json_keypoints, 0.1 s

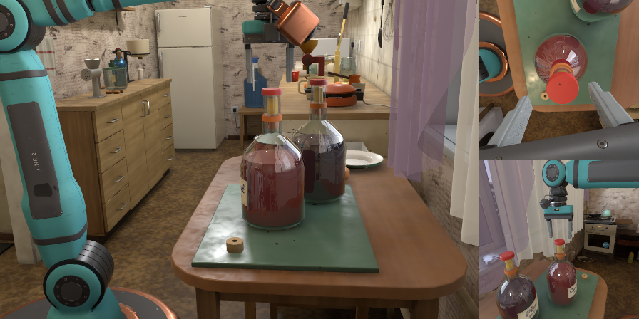R 493 175 349, 0 0 -100, 92 38 0, 75. Camera 762 -828 442, -31 91 -26, 95 32 -3
{"arm": {"points": [492.9, 174.9, 468.6, 449.0, 156.8, 348.6, 536.4, 193.0, 348.5]}}

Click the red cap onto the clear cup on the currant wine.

{"arm": {"points": [468.5, 166.0, 503.2, 411.5, 142.3, 383.3, 525.5, 189.7, 383.2]}}
